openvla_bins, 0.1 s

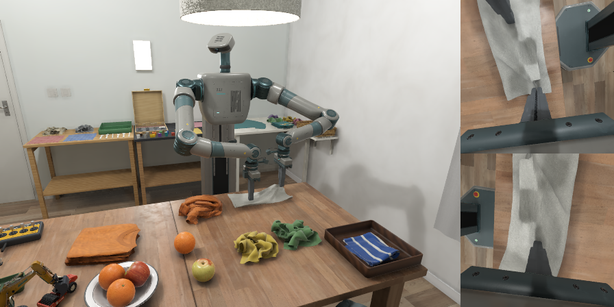R 110 236 1504, 0 95 32, 30 30 -91, 0. L 287 172 1586, 0 95 32, -29 -31 91, 3. Base. Camera 712, 0 -95 -32

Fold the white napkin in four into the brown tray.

128 128 128 128 128 128 0 128 127 128 128 128 128 11 128 128 128
